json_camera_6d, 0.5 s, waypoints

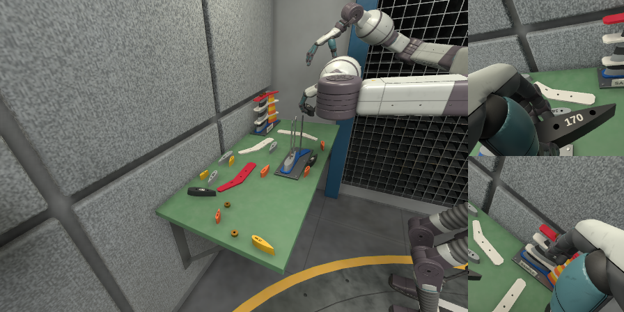R 502 -534 1190, 8 87 48, -93 -11 35, 119, tips 22 -14 152, 34 130 154, 9 130 154. L 415 -254 1130, 10 70 71, 99 -2 -11, 29, tips 21 -35 153, 33 -84 154, 9 -84 154. Base. Camera 1422, -8 -87 -49
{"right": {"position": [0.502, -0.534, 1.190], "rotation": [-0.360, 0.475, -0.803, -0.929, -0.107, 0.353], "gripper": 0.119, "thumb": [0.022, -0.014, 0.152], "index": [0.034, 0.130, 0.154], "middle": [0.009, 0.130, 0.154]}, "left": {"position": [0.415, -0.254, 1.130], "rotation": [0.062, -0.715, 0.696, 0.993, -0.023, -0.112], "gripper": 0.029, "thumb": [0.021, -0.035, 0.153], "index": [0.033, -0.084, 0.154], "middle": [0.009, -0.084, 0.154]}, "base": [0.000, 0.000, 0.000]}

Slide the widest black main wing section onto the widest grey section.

{"right": {"position": [0.501, -0.534, 1.189], "rotation": [-0.360, 0.476, -0.802, -0.929, -0.106, 0.354], "gripper": 0.119, "thumb": [0.021, -0.014, 0.152], "index": [0.034, 0.129, 0.154], "middle": [0.009, 0.130, 0.154]}, "left": {"position": [0.349, -0.253, 1.021], "rotation": [0.302, -0.704, 0.643, 0.939, 0.102, -0.329], "gripper": 0.014, "thumb": [0.025, -0.068, 0.141], "index": [0.031, -0.066, 0.149], "middle": [0.008, -0.069, 0.148]}, "base": [0.000, 0.000, 0.000]}
